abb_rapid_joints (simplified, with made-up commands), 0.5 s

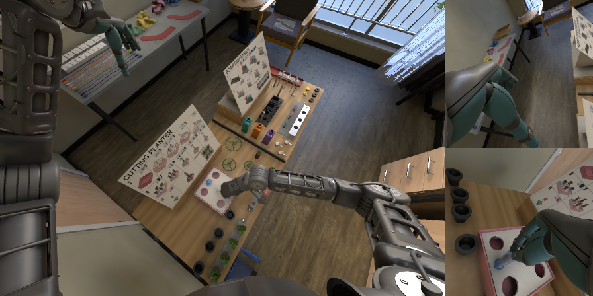R joints 31 49 -75 117 62 -47 -33, 301 -60 150, 0 0 -100, -2 100 0, 0, tips 16 43 124, 24 52 125, 6 50 125, -10 40 61. L joints 79 26 -43 77 50 -94 22, 679 185 600, 0 0 -100, -98 18 0, 96, tips 15 12 123, 21 -106 124, 4 -106 125, -13 -107 122. Torso joints 553. Base. Head -10 66. Camera 219 -10 894, 40 -7 -91, -17 -99 0
T_ROB_R: MoveAbsJ [31.1,48.7,-74.9,117.4,61.8,-47.3,-32.6], v10, fine, tool0;
T_ROB_R: g_MoveTo 0.0;
T_ROB_R: Set_thumb [15.5,42.6,124.3];
T_ROB_R: Set_index [23.9,52.4,125.5];
T_ROB_R: Set_middle [6.5,50.5,125.3];
T_ROB_R: Set_ring [-9.8,40.5,60.7];
T_ROB_L: MoveAbsJ [79.0,26.5,-42.6,77.2,50.3,-94.0,22.1], v10, fine, tool0;
T_ROB_L: g_MoveTo 96.0;
T_ROB_L: Set_thumb [15.1,12.0,123.1];
T_ROB_L: Set_index [21.1,-105.7,124.2];
T_ROB_L: Set_middle [4.0,-106.2,125.3];
T_ROB_L: Set_ring [-12.6,-106.9,121.5];
Set_torso [552.6];
Set_base [0.0,0.0,0.0];
Set_head [-9.8,66.0];

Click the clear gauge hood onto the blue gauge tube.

T_ROB_R: MoveAbsJ [30.4,47.7,-75.4,115.5,61.4,-46.1,-33.6], v20, fine, tool0;
T_ROB_R: Set_thumb [16.7,54.5,120.3];
T_ROB_R: Set_index [22.6,47.7,123.7];
T_ROB_R: Set_middle [5.5,45.0,122.7];
T_ROB_R: Set_ring [-9.9,42.4,58.1];
T_ROB_L: MoveAbsJ [79.0,26.6,-42.6,77.3,50.3,-94.1,22.0], v10, fine, tool0;
Set_base [-0.1,0.0,0.0];
Set_head [-9.6,65.9];
